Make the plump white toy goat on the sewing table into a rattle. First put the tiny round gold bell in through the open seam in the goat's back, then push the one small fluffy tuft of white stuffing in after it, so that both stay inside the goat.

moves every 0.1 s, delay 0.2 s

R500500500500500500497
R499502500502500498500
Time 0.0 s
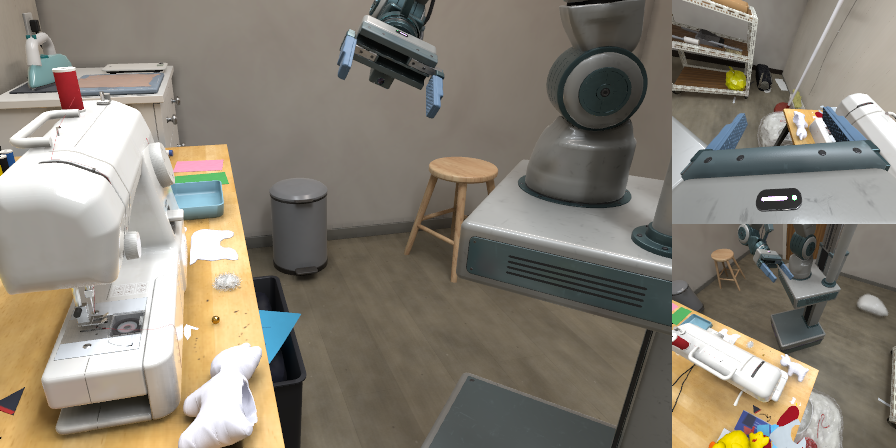C524 R516527410488534407408461498110e573437448

R496506499504501495495
R493511498507502492500
R490515497510502489494
R489517496512503488500
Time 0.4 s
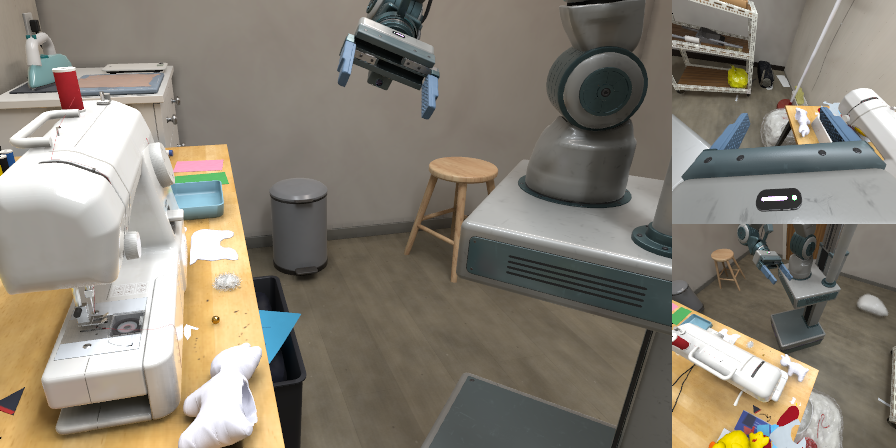C524 R514529409489540409406467497102e573437447

R488518497513505488494
R488518497513507488500
R487518497513507489494
R487519497513508489500
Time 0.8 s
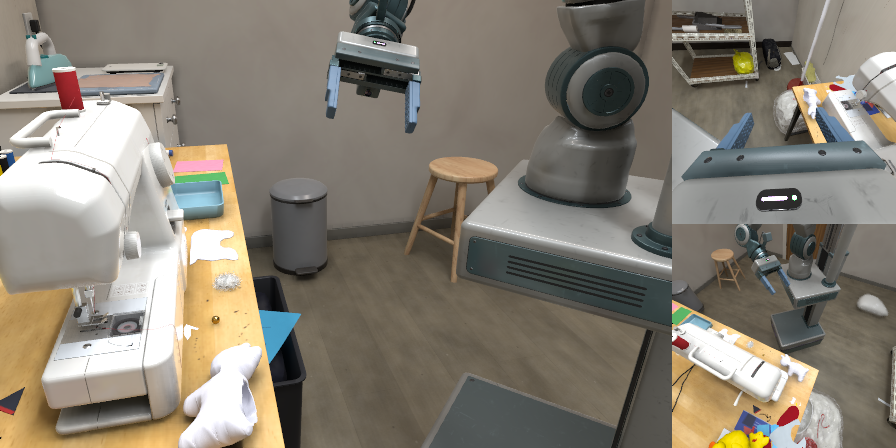C524 R509537408492558419401486500090e571437446

R487519497512510490494
R487519497512511491500
R486519497512511492493
R485519497511512493500
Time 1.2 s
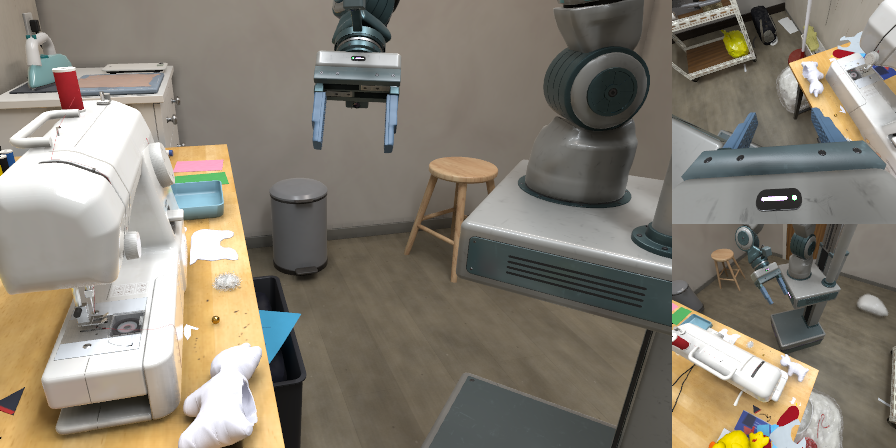C524 R503545406492573432401500512078e568438443

R485518497511513494494
R485519497511514494500
R484519497510515495493
R484519497509516497500
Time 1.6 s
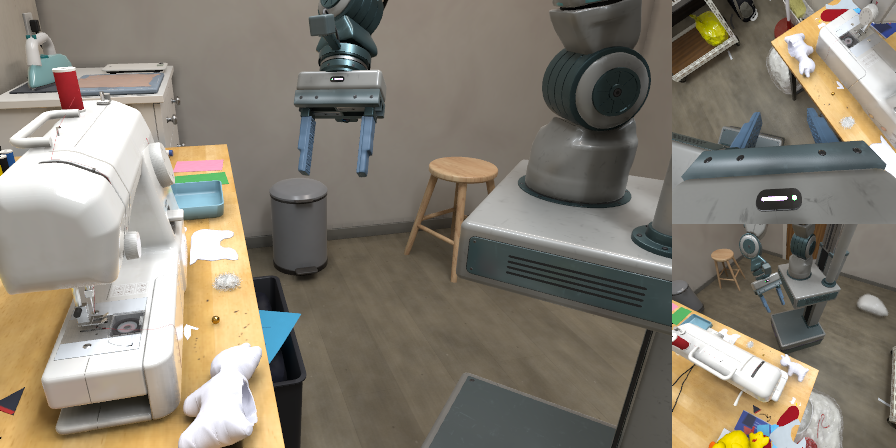C524 R497554405488584447405507531065e563440440

R484518497509517498493
R484518496508517499500
R482518496506517500492
R482518497505517501500
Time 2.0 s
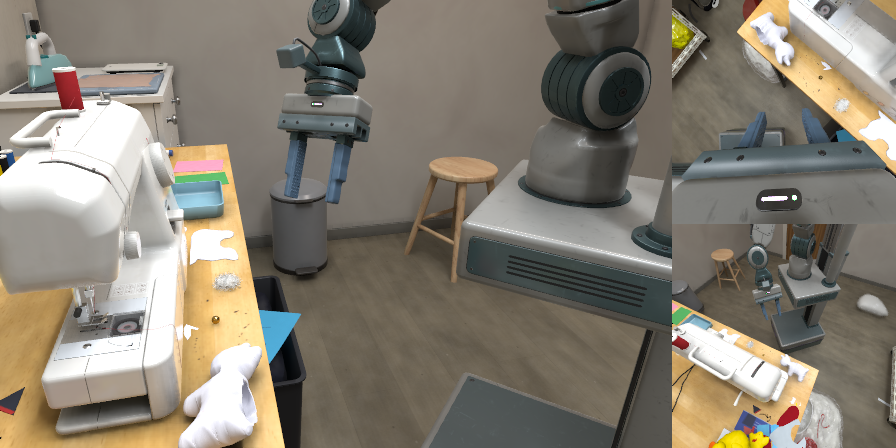C524 R489562403480590462416505554051e557442435

R482517496505518502496
R482517495504518503500
R481517495502518504500
R480516495501518505500
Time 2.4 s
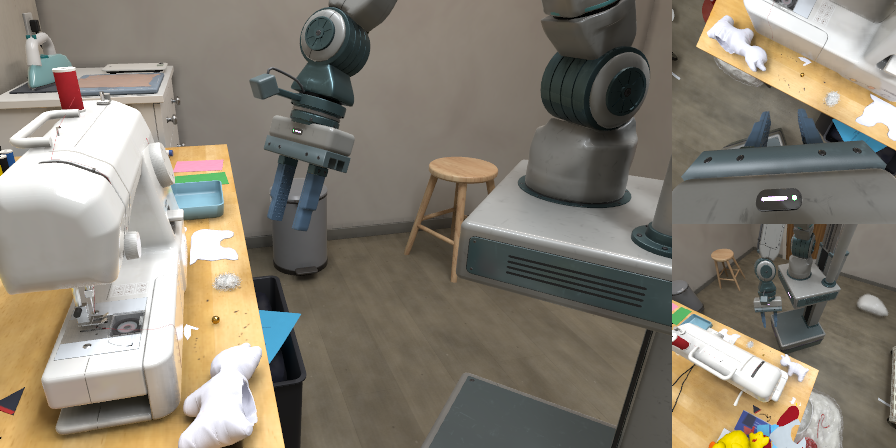C524 R481570401470592474433499574039e551446427

R480515494500517506495
R480515493498517507500
R480514495497517507497
R480512495496516507500
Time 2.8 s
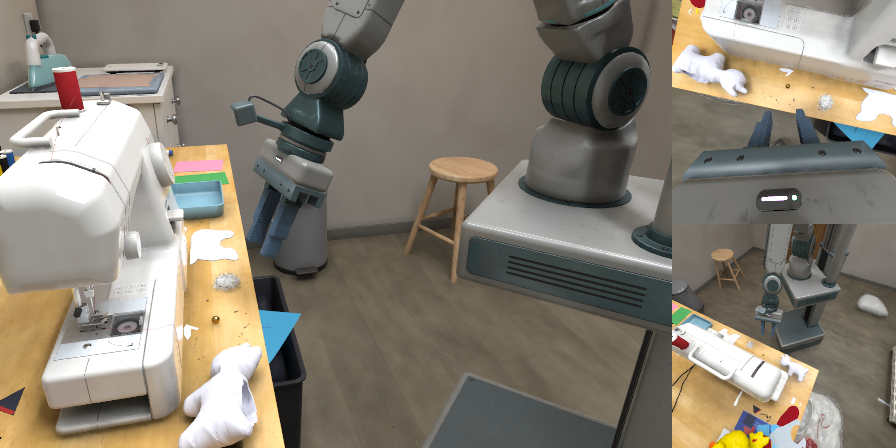C524 R473577398457589484455495589034e542451427

R480511492495515508500
R482509494494512507500
R487507496495509506500
R494504497497505504500
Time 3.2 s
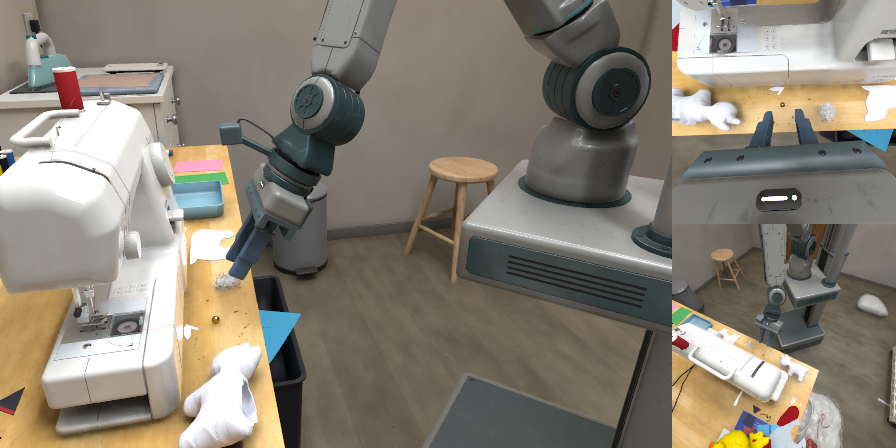C524 R464582396445583489477498597031e530459437

R498501498
hold
hold
R500501500500500500497
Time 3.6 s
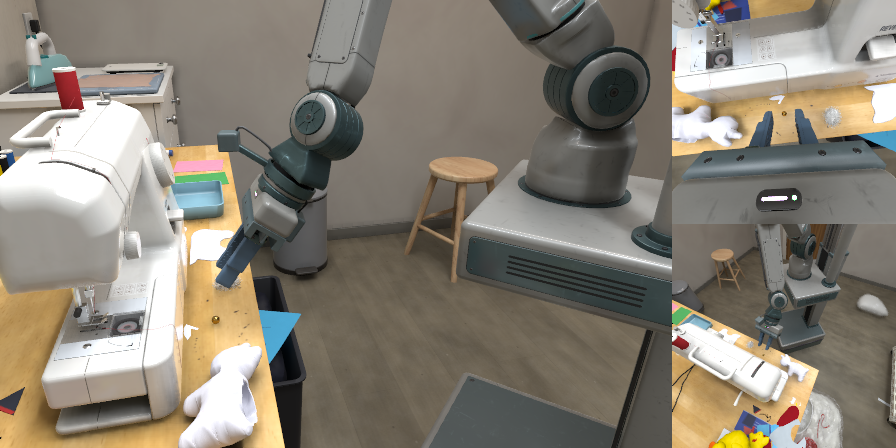C524 R463583395442580489481500598031e528461439

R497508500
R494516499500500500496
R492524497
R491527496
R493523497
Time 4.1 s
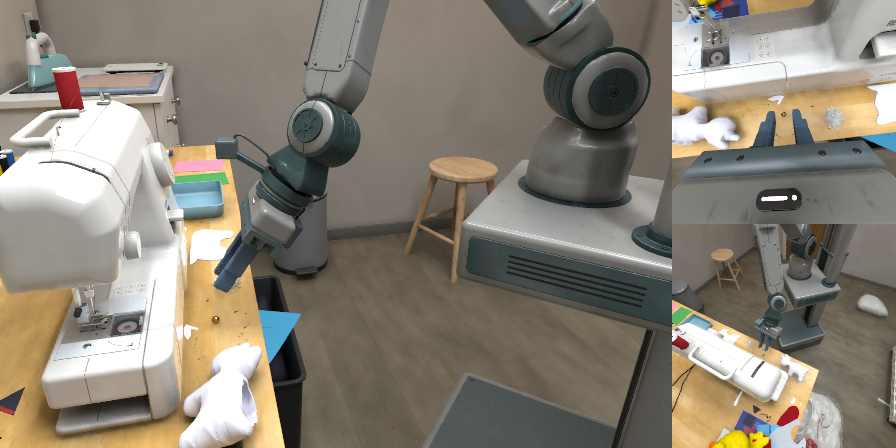C524 R461588395442580489481500598024e522467439

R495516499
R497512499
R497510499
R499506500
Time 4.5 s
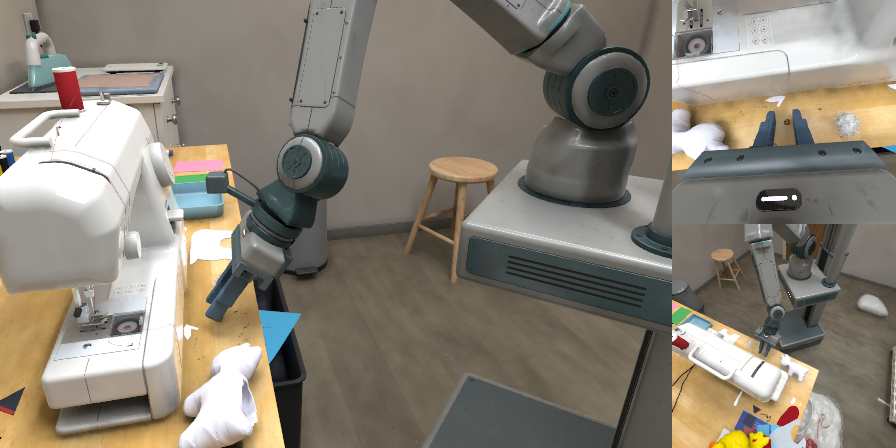C524 R458597394442580489481500598024e516474439

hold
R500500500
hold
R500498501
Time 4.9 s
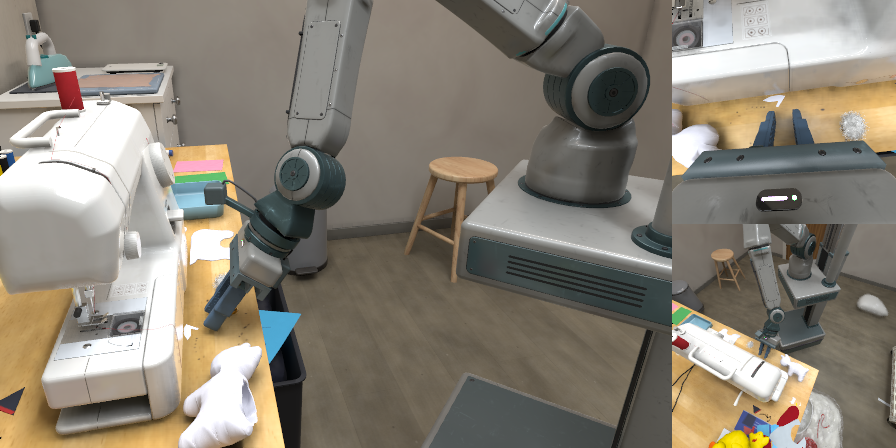C524 R458599394442580489481500598024e515476439

R503490503
R507484506
R512491511
R514502515e502497511
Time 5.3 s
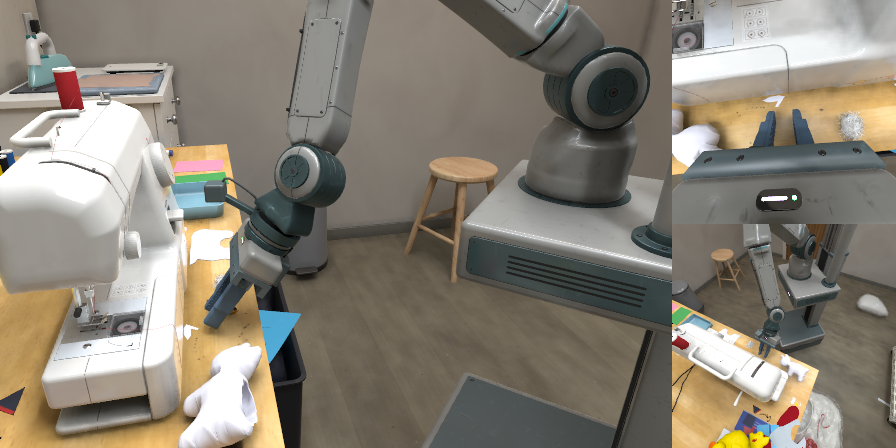C524 R458596395442580489481500598024e518472440

R509511512e496505508
R503512505
R499508501
hold
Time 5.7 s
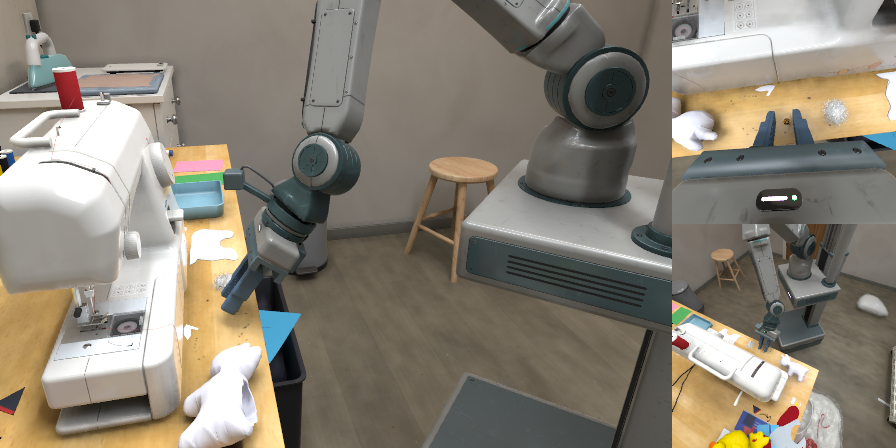C524 R463598399442580489481500598024e517474444

hold
R500500500500500500484
hold
hold
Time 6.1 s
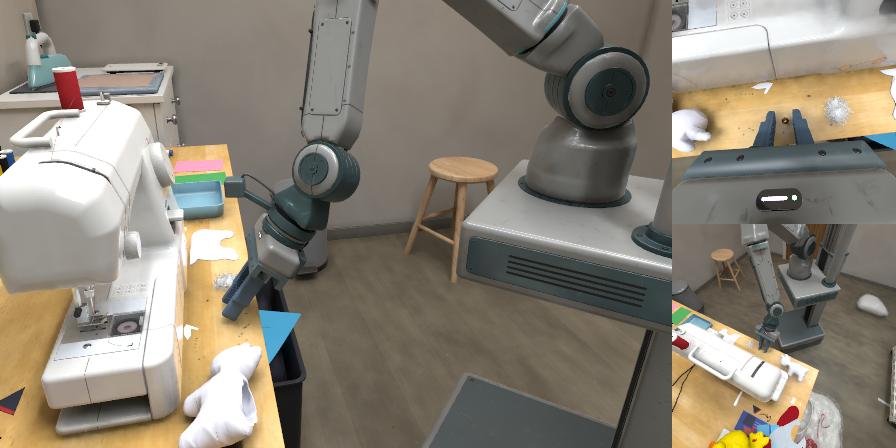C524 R462599399442580489481500598024e516474444

hold
R501499500
R504491499500500500497
R507482496500500501500
R513479485499501505500
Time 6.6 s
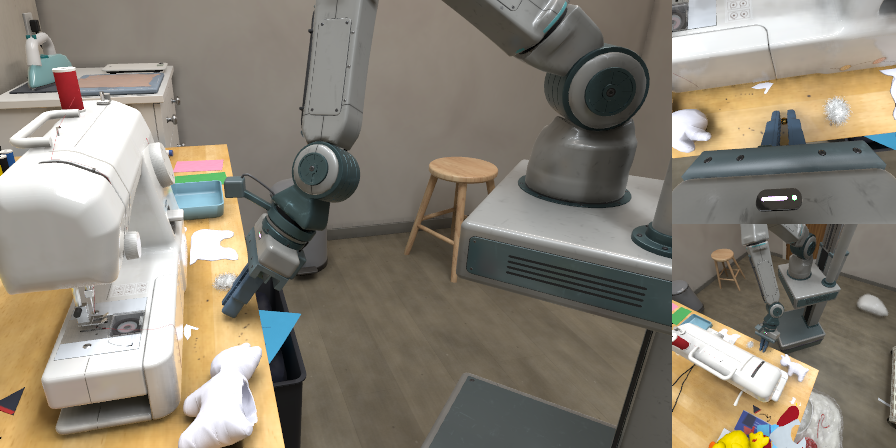C524 R463599399442580489481500598009e517473444

R518482473498501508500
R520487465499501510500
R521491460499501510500
R522494457498502510500
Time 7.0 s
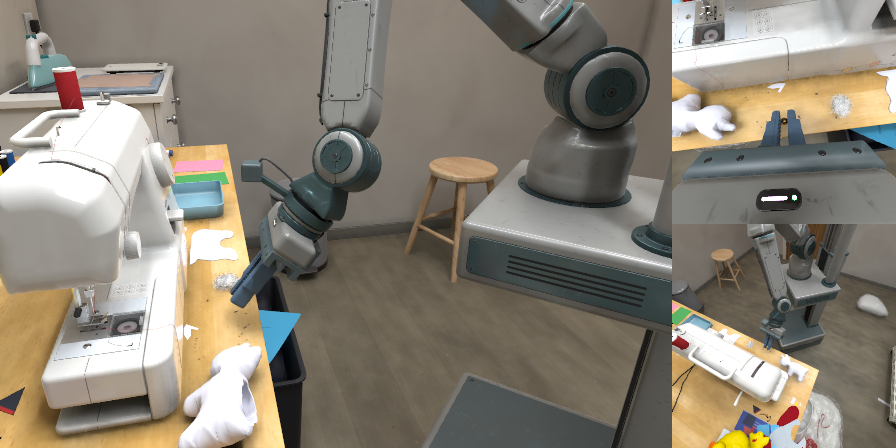C524 R470590389433574488482500598009e520470438

R522494457498502511500
R521496457498501511500
R518498456498501511500e501517455
R514500456498502510500e502521454
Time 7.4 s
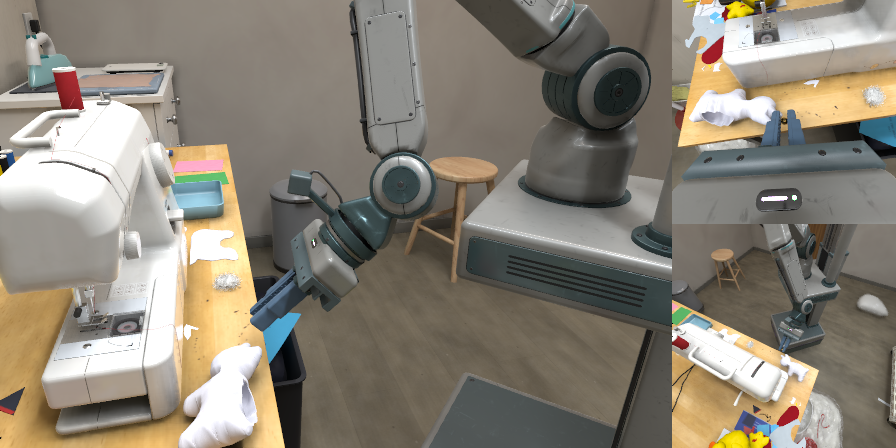C524 R478587373424564488485500599009e518475423

R512502457499502510500
R508503466499501508500
R505503477499500505500
R502501489
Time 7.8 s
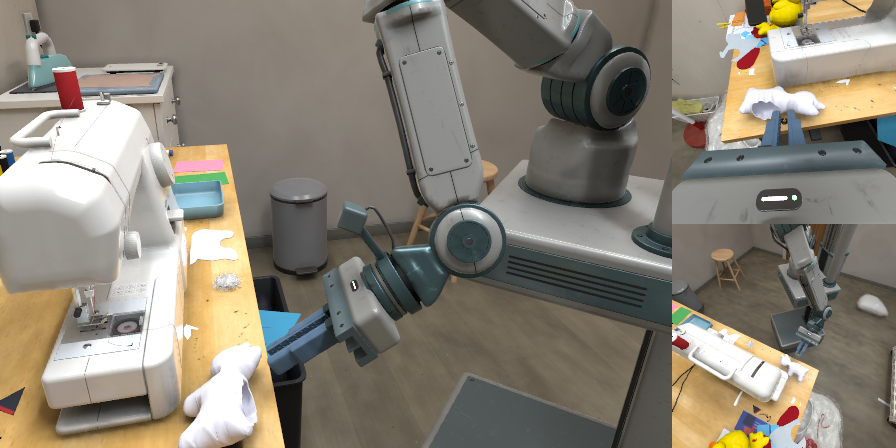C524 R484588354415551489487500599009e519484405

hold
hold
hold
R493505499500501500500
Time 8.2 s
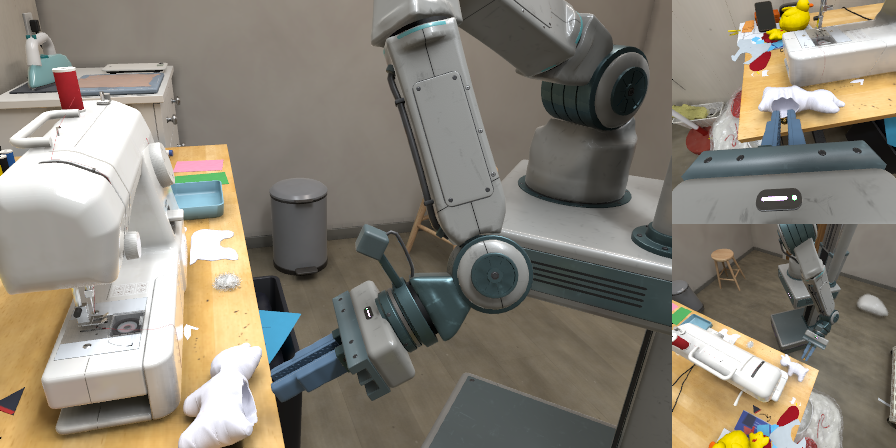C524 R485588350413549489487500599009e519486402

R485509498500502500500
R482511498
R483510499
R485509499
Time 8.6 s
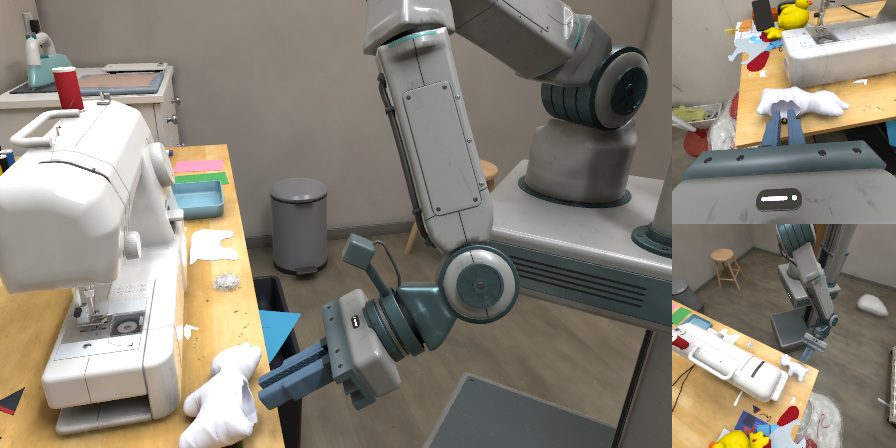C524 R480592349413549490489500599009e517489402

R487508498
R492504499
R497501501500500500504
hold
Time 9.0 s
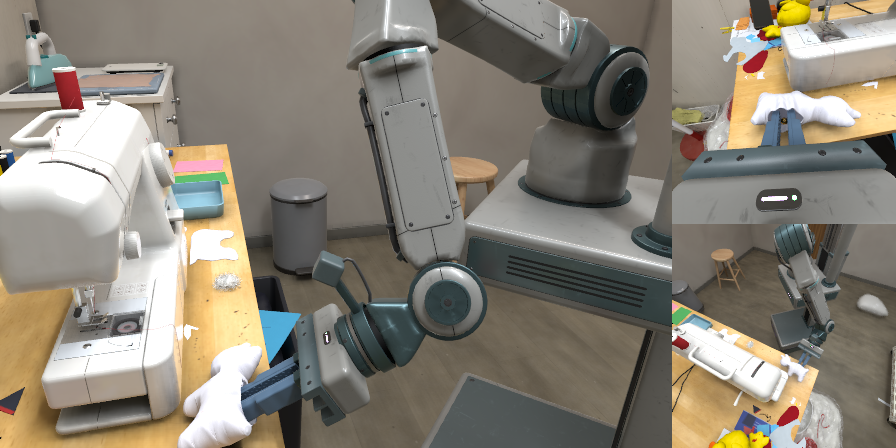C524 R475595349413549490489500599009e516493403

R500500500
hold
hold
hold
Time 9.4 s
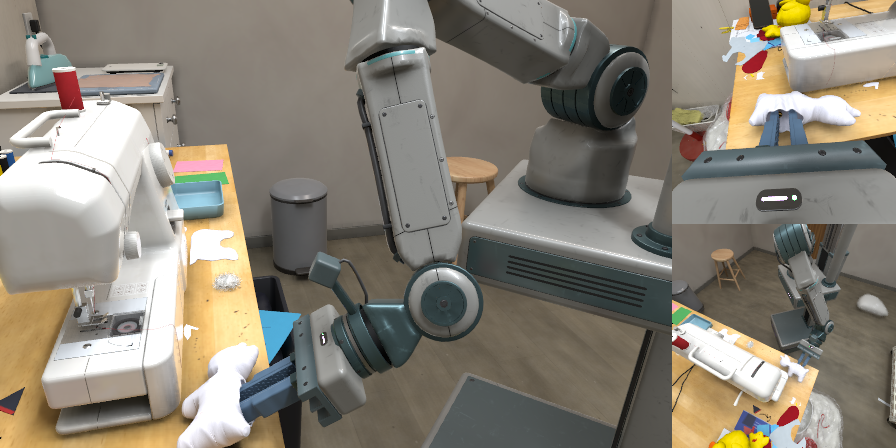C524 R474595349413549490489500599013e516493403

R500500500500500500493
hold
hold
R501499501500500500505
R505497501
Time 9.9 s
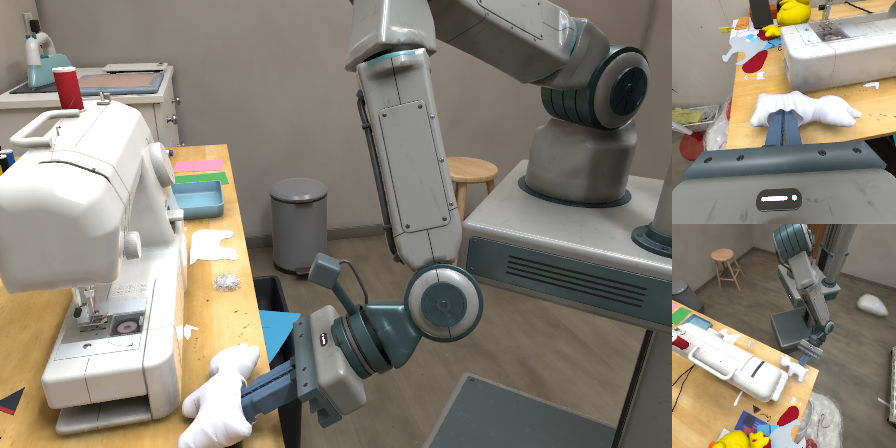C524 R474595349413549490489500599003e516493403

R513492502
R519488504
R522486507
R514488517500500498509
